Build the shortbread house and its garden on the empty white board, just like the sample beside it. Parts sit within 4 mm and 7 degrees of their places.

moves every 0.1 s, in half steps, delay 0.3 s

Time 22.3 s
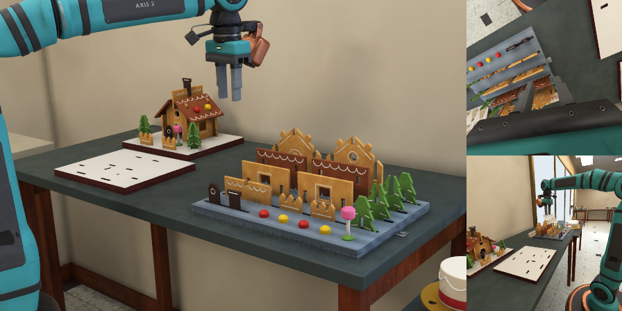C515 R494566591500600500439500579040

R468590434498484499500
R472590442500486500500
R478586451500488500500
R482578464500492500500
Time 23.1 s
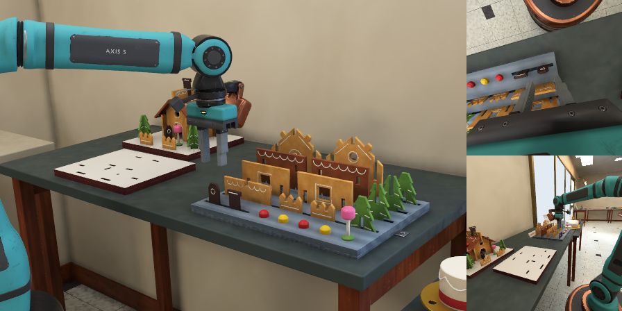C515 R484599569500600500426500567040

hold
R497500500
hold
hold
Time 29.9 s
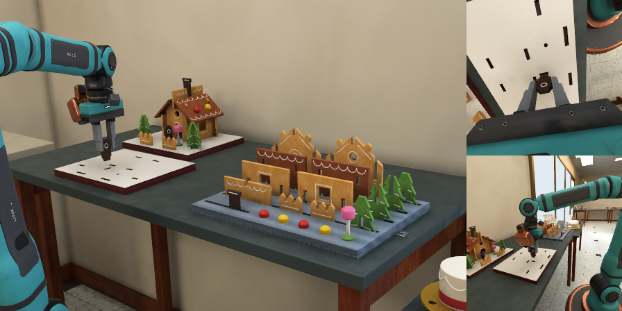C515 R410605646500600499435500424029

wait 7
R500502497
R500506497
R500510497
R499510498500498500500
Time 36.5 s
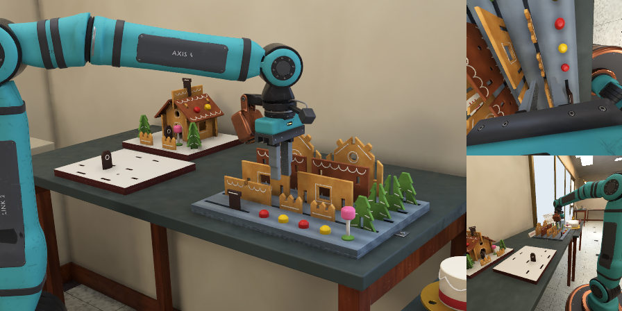C515 R523602553500600500433500426026

hold
hold
hold
hold
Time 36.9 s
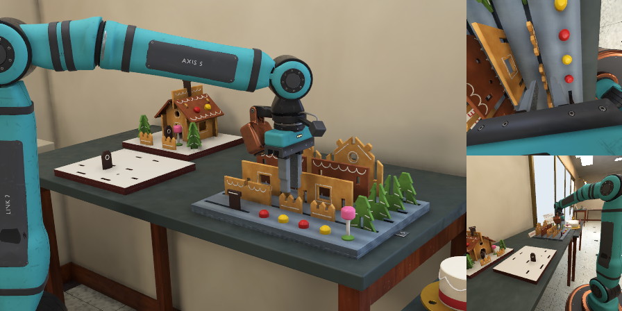C515 R525606552500600500433500426026

hold
R496496501
hold
hold
R499498501
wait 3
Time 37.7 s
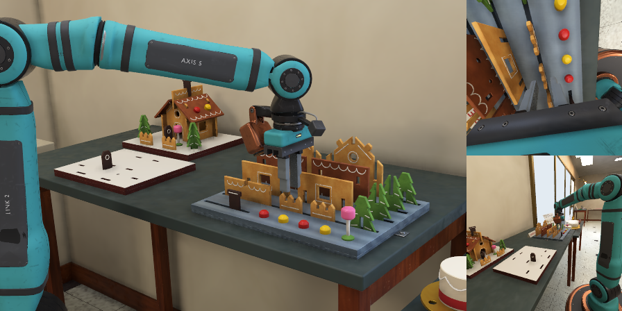C515 R525606552500600500433500426026

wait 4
R497498500500500500474
hold
hold
hold
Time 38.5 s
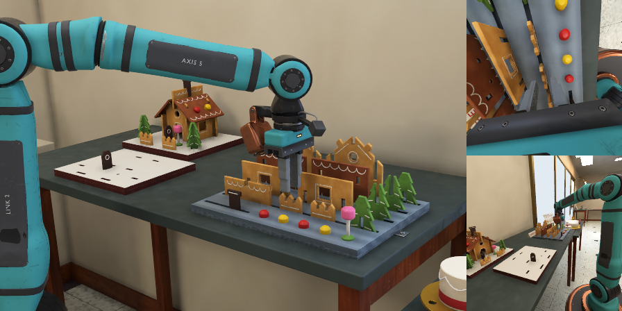C515 R525606552500600500433500426024

R497496500500500500526
hold
hold
hold
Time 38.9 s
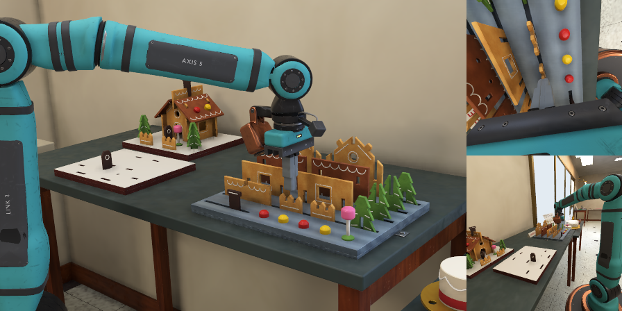C515 R525606552500600500433500426001

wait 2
R497510503
R497522503
R497536503
R497538500
R497536500
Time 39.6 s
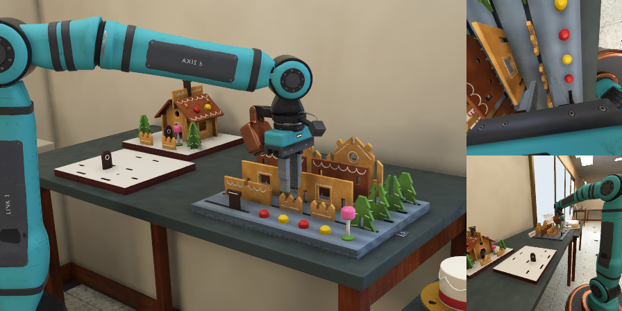C515 R525607552500600500433500426026

R497524500
R497514500
hold
hold
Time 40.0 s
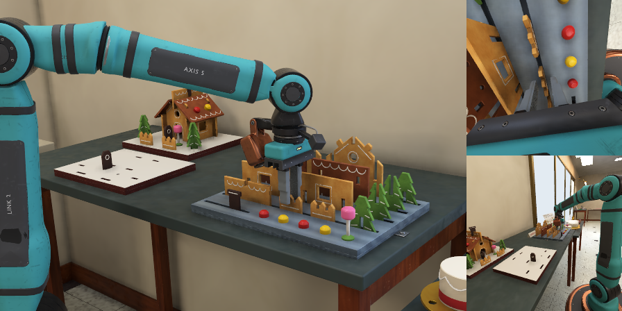C515 R525614552500600500433500426026

R499496501
R499496501501500499482
hold
hold
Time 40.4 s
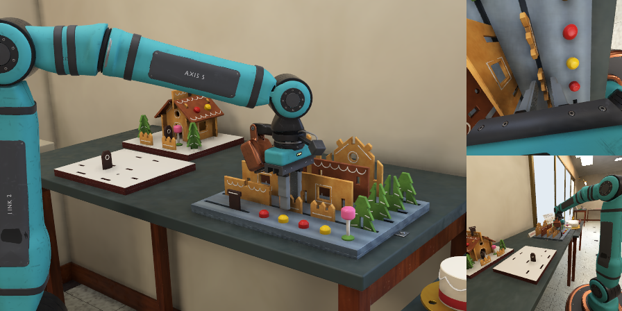C515 R525616552500600500433500426026

hold
hold
hold
R497484500
R497470500
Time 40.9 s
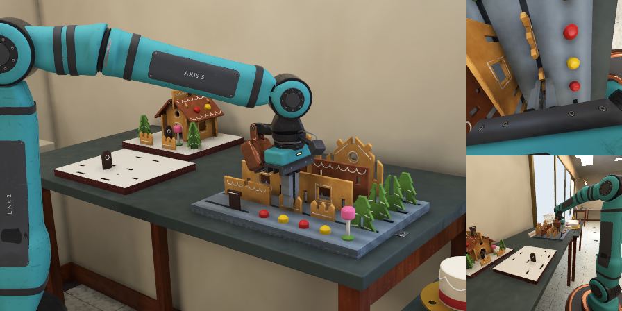C515 R525616552500600500433500426007

R496454501
R494444503
R487426509
R475412514
R455404527
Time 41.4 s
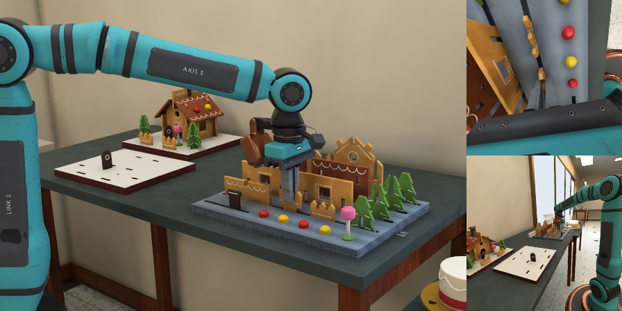C515 R525612552500600500433500426007

R437404541500498500500
R418414555
R405430561
R397448567
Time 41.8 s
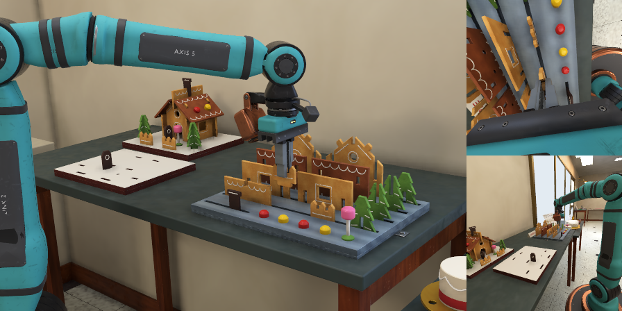C515 R521597554500600500433500426007

R391462570
R389474571
R388480573
R388488573
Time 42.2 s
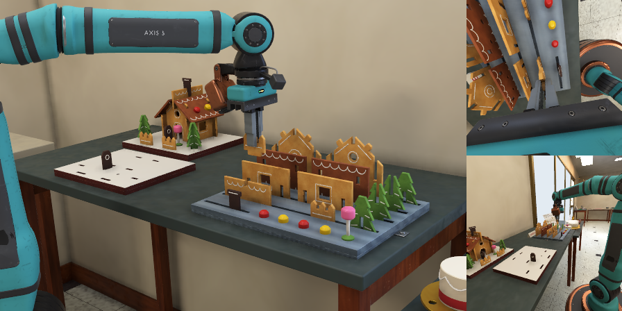C515 R505584565501600500434500425007

R388494573
R388502573
R388504573501498501500
R386510574
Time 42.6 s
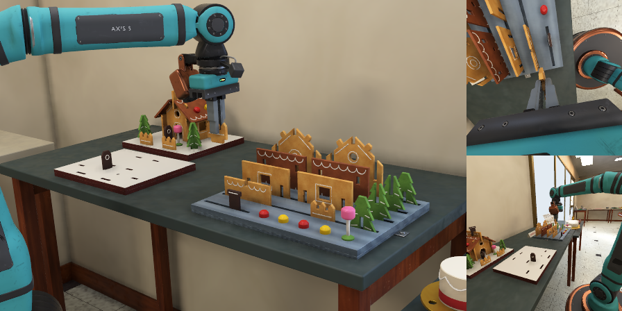C515 R485580578501600500434500425007

R389512574
R389516573
R389518573
R387522572
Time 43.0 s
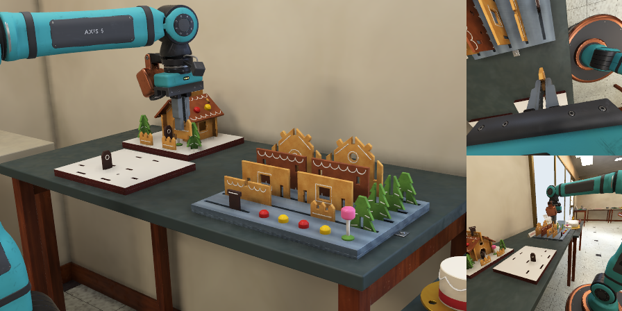C515 R465580592501600500434500425007

R387524572
R390528572
R390530572
R390534572501498502500
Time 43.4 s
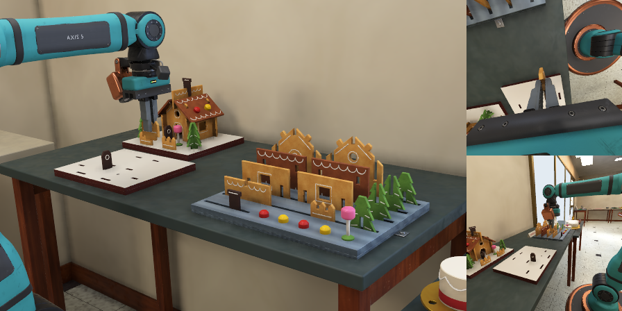C515 R442584607501600500434500425007

R392538571
R393540572
R394544570
R397548567
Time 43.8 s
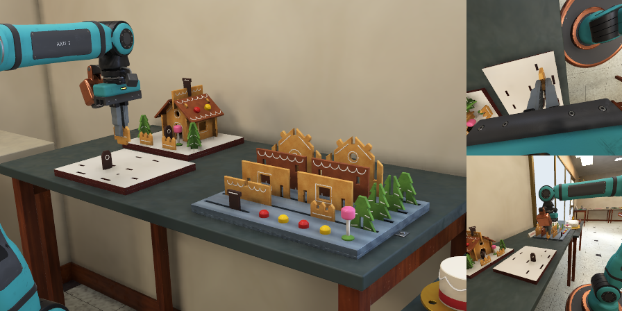C515 R425589618501600499434500424007

R403552562
R420552551
R437550541
R463544524
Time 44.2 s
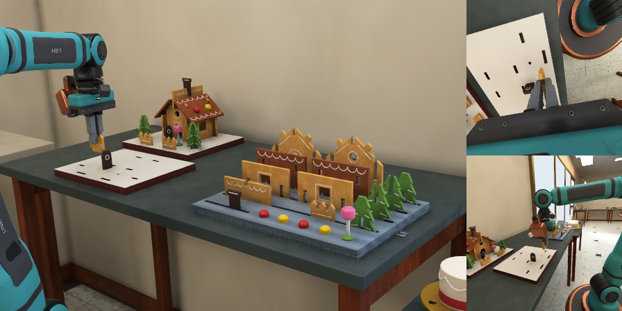C515 R406597631501600499435500424007

R481536511
R494522502
hold
hold
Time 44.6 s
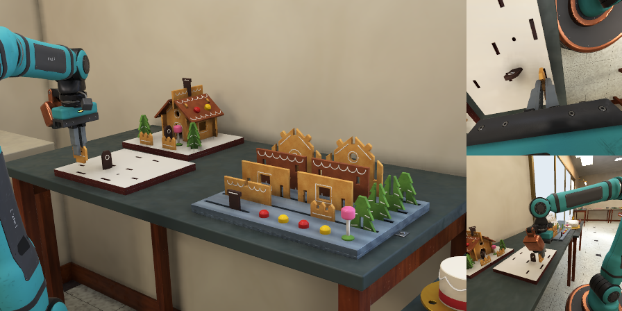C515 R394606639501600500435500424007

hold
hold
hold
hold
R500500497
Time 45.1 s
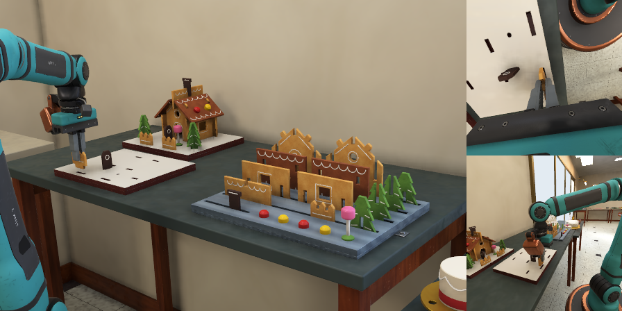C515 R393609639500600500435500424007

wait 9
R497502497
R497506497
R499510498
R499510498
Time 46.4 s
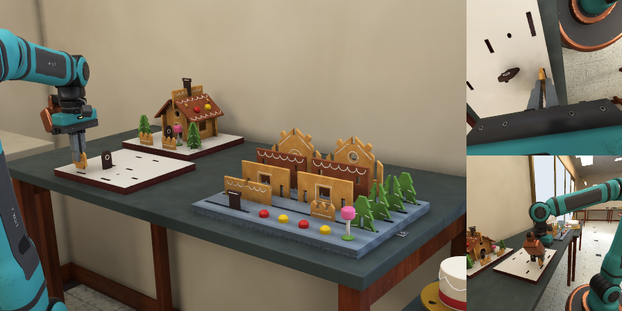C515 R393609639500600500435500424007

R499510498501500502500
R499510498
R499510498
R499510498
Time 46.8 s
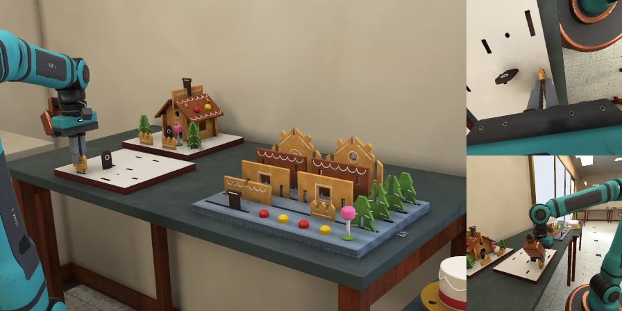C515 R393611639500600500435500424007

R499510498
R499510498
hold
R499502498
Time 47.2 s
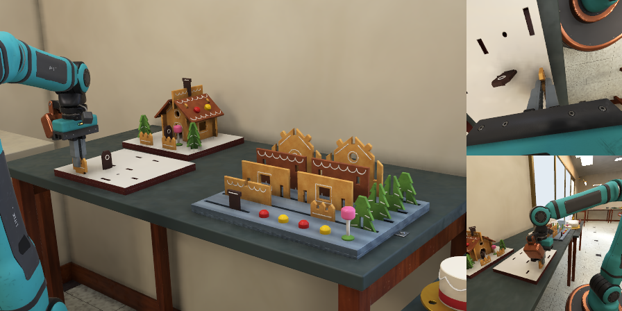C515 R393613639499600500435500424007

hold
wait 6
R500498497500500500515
hold
hold
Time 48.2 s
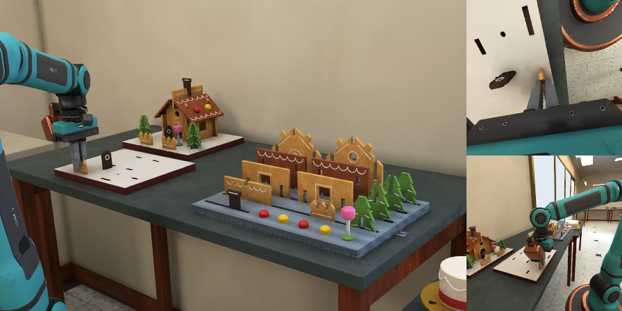C515 R393615639499600500435500424007

hold
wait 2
R499484498
R499468498
R500454497
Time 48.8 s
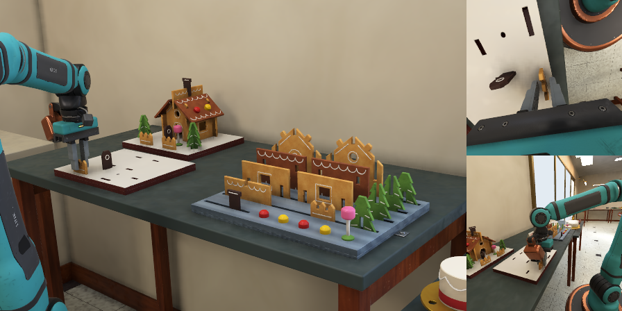C515 R393615639499600500435500424022

R506452495
R520454486
R538460473
R560466457
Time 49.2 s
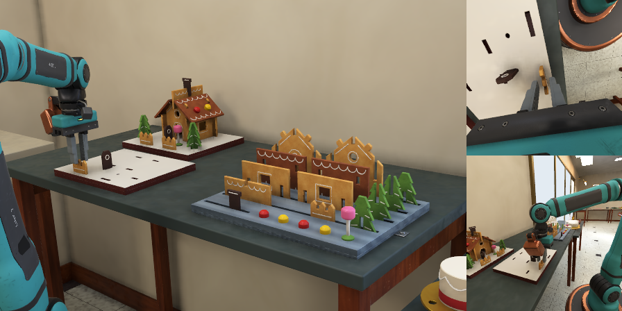C515 R393609639499600501435500424022

R580468442500500500504
R595472432
R602476426
R607480425
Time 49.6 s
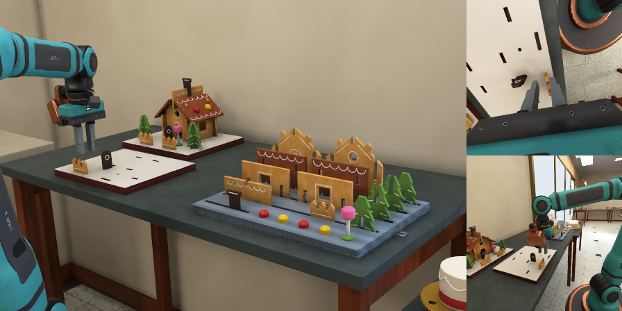C515 R403602632499600501435500424026

R607484425
R608486424499502496500
R608488424
R608488423
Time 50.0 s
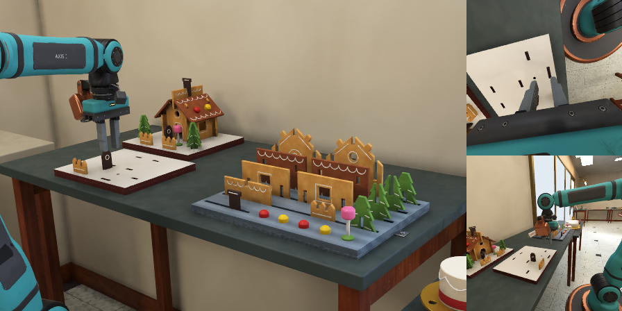C515 R420598621498600501435500424026

R609490424
R609492424
R609494424
R608496423
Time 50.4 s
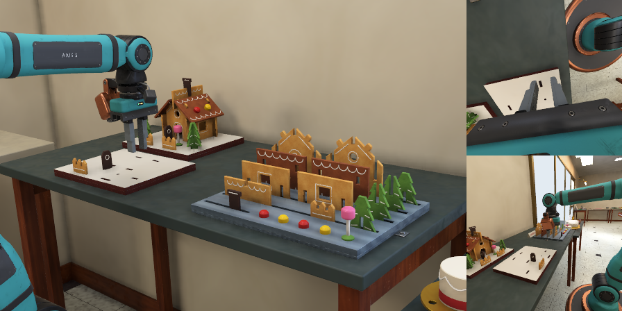C515 R440596607499600501434500425026

R611496423
R611496423
R611498423
R611498423499502498500
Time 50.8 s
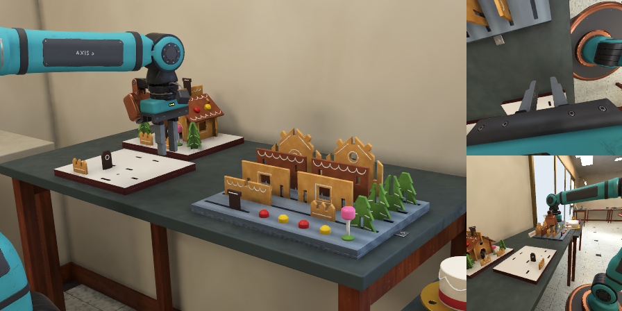C515 R460595593499600501434501425026

R608500423
R609500424
R608504423
R611504424
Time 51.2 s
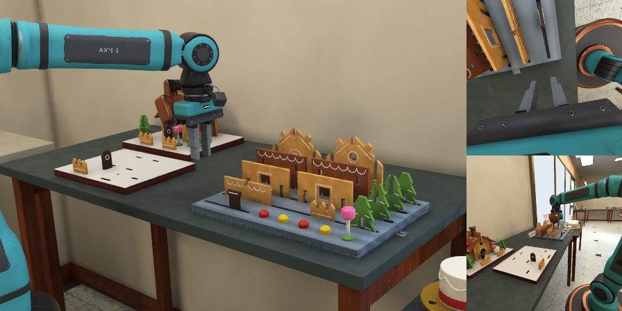C515 R480595580499600501434501425026

R610506422
R608506423
R610508425
R610512425
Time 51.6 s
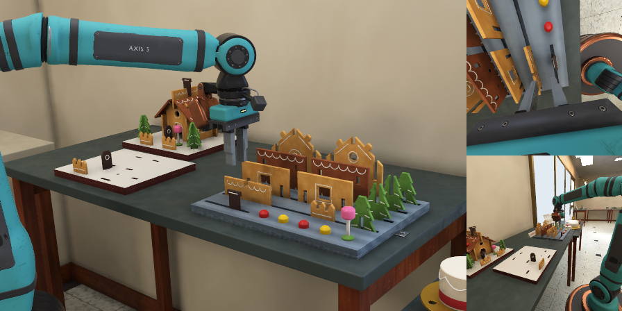C515 R500595566499600501434501425026

R608516426
R602520429499502498500
R595522435
R577526445
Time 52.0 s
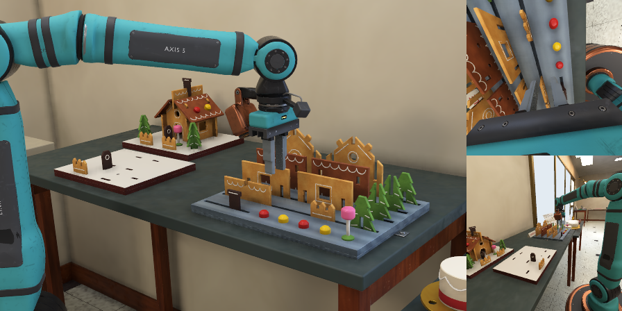C515 R522597550499600501434501425026

R558528459
R532530476
R515526489
R503518497
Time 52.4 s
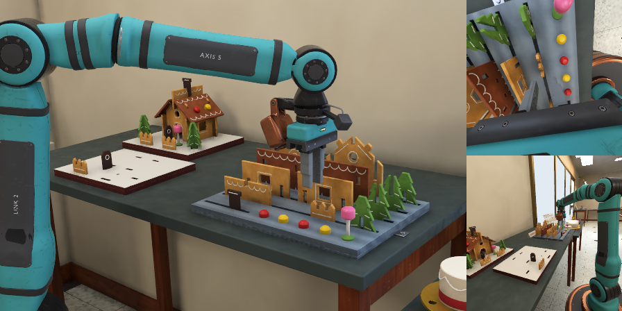C515 R536602540500600501433501426026

hold
hold
hold
hold
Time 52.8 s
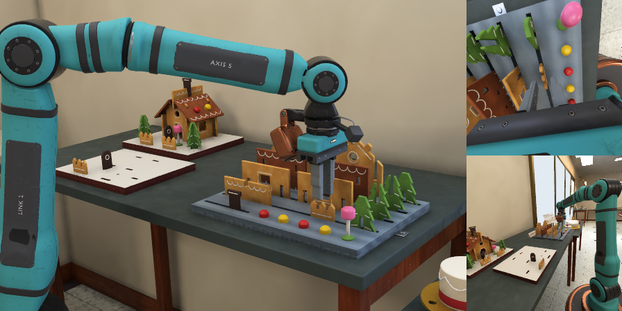C515 R540606538500600501433501426026

hold
R497496503
hold
hold
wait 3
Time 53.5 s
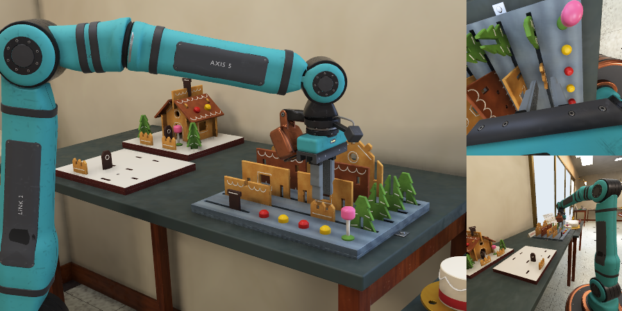C515 R540606539500600501433501426026

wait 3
R497508500
R499520501497498500500
R499534501
R499538501
R497534500
R497526500
R499512501
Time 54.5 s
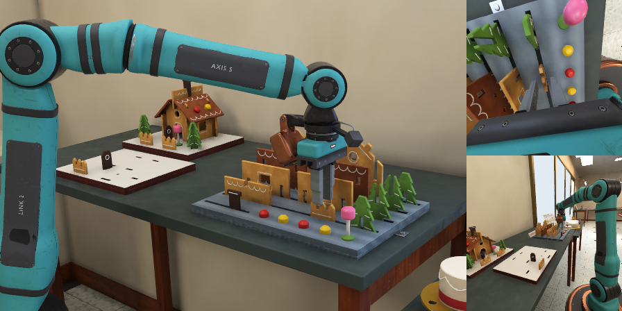C515 R540610539500600500434500425026

hold
R496498501
R497498500500500500482
R497498500
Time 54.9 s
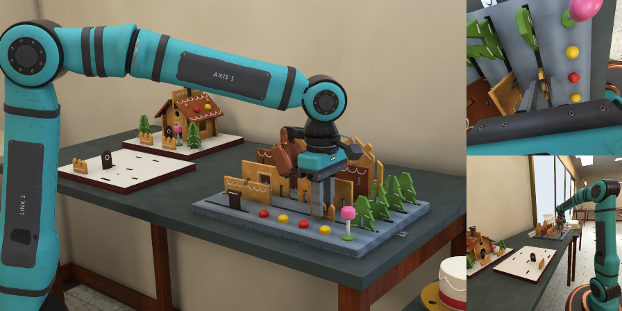C515 R540615539500600500434500425026

hold
hold
hold
hold
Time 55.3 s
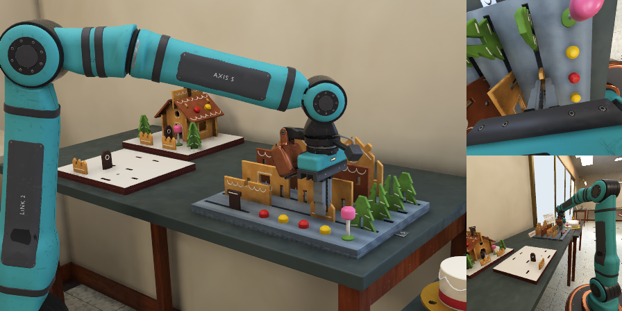C515 R540616539500600500434500425007

R497484500
R496470501
R494454502
R488446508
R472440520
R450436534
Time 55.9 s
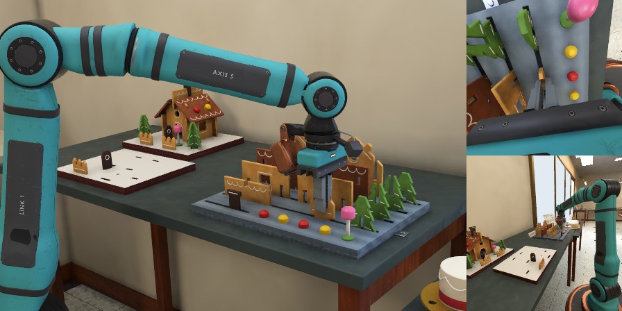C515 R539612539500600500434500425007

R425438548
R408442559
R397452565
R395460569
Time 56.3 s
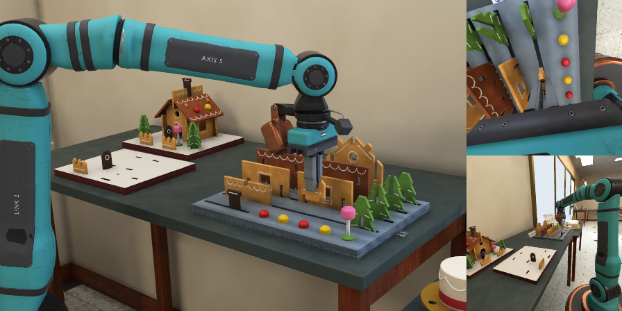C515 R534602543500600500434500425007

R391468570
R391474570
R389478571
R389480571
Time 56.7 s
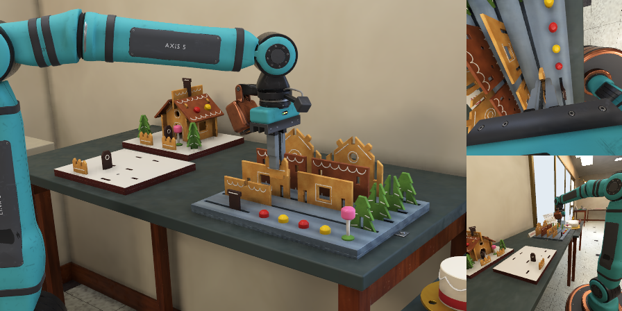C515 R516594555500600499434500425007

R389484571
R389486571
R388490573
R388492573501498501500
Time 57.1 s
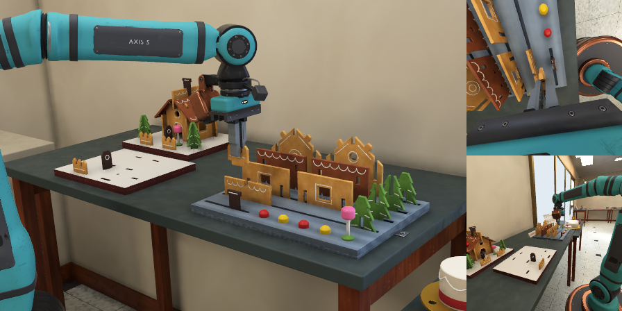C515 R496590568500600499434500425007

R388496573
R389498571
R390500572
R390504572
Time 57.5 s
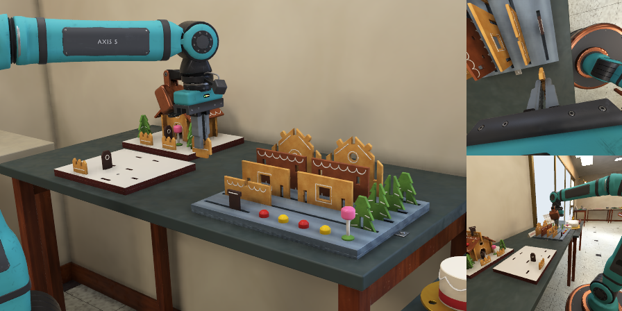C515 R473588582500600499434499425007

R389506573
R387510572
R387514572503498500500
R390518572
